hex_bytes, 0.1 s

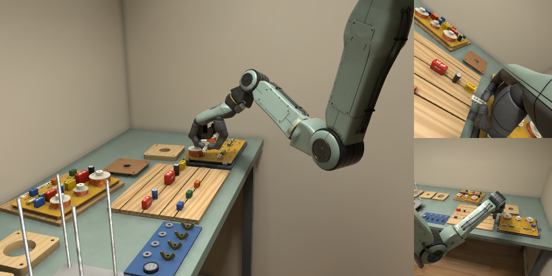R -7 428 1225, -10 99 3, -94 -11 33, 0, tips 22 43 128, 24 68 130, 8 53 78, -13 50 69. Camera 503, 0 30 95, 100 1 0

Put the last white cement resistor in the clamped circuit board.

6E67EE800800800800FFE800800800800800800800800800800800800
